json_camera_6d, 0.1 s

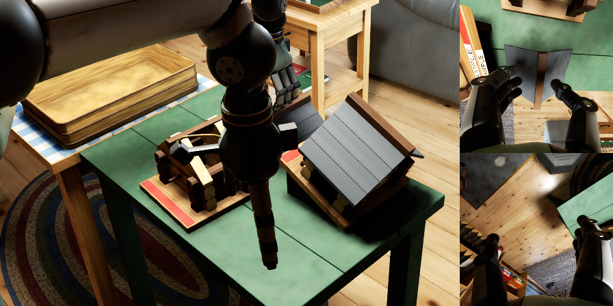R 36 83 789, 10 82 57, -16 -55 82, 126, tips 0 -75 145, 23 74 147, 0 74 147, -23 74 147. L 102 -136 1429, 8 80 59, -63 -42 65, 49, tips 0 34 145, 23 -33 146, 0 -33 147, -23 -33 146. Base. Camera 1680, -10 -82 -57
{"right": {"position": [0.036, 0.083, 0.789], "rotation": [-0.982, 0.175, -0.076, -0.162, -0.550, 0.819], "gripper": 0.126, "thumb": [0.000, -0.075, 0.145], "index": [0.023, 0.074, 0.147], "middle": [0.000, 0.074, 0.147], "ring": [-0.023, 0.074, 0.147]}, "left": {"position": [0.102, -0.136, 1.429], "rotation": [-0.771, 0.424, -0.475, -0.632, -0.421, 0.650], "gripper": 0.049, "thumb": [0.000, 0.034, 0.145], "index": [0.023, -0.033, 0.146], "middle": [0.000, -0.033, 0.147], "ring": [-0.023, -0.033, 0.146]}, "base": [0.000, 0.000, 0.000]}

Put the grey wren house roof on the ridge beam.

{"right": {"position": [0.036, 0.084, 0.789], "rotation": [-0.982, 0.174, -0.077, -0.161, -0.550, 0.820], "gripper": 0.126, "thumb": [0.000, -0.075, 0.145], "index": [0.023, 0.074, 0.147], "middle": [0.000, 0.074, 0.147], "ring": [-0.023, 0.074, 0.147]}, "left": {"position": [0.125, -0.147, 1.462], "rotation": [-0.762, 0.431, -0.483, -0.640, -0.392, 0.661], "gripper": 0.049, "thumb": [0.000, 0.034, 0.145], "index": [0.023, -0.032, 0.146], "middle": [0.000, -0.033, 0.147], "ring": [-0.023, -0.033, 0.146]}, "base": [0.000, 0.000, 0.000]}
